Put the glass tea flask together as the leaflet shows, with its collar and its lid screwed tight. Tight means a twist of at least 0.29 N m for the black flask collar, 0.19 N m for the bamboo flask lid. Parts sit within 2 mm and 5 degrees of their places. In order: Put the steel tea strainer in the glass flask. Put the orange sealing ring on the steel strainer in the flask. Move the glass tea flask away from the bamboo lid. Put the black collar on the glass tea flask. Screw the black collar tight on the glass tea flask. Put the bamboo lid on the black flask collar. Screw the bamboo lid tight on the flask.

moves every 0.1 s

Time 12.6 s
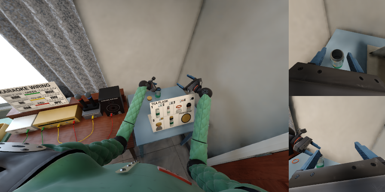C548 R583640418445507583577465553110e579684260 L536677434568555548540527413067e456681293

L484493491526522526500
L483496491525523527500
L484498490525525527500e445487526
L484500490524526527500e444483527
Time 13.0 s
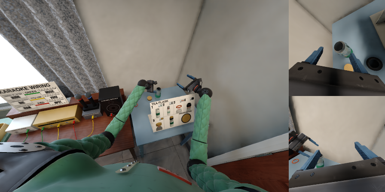C549 R584640418445507583577465553110e579684260 L530677430560563548491566425085e434678300

L483501490523527527500
L483502490523528527500
L484502491522528526500
L484504491521528526500
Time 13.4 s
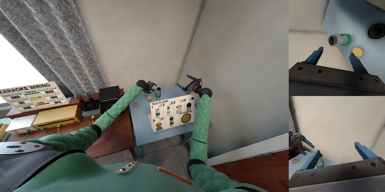C549 R584640418445507583577465553110e580684260 L523678426553570548439571464085e411670310

L484504491520529526500
L484504490520530526500
L483505490520530526500e463468525
L483506490520531526500
